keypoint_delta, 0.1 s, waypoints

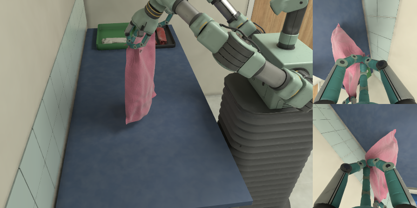R -13 436 1152, -54 81 23, 27 42 -86, 4, tips 0 -3 146, 10 9 146, -8 10 143. L -97 435 948, -54 81 23, -80 -42 -42, 2, tips 0 0 146, 9 -9 147, -9 -10 145. Base. Camera 874, 0 61 80, 100 0 0

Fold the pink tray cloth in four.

R501500501498498502501501494t500519487i477484483m512488491 L499499501492497493512507503t500481487i476518482m518515486 B500500500
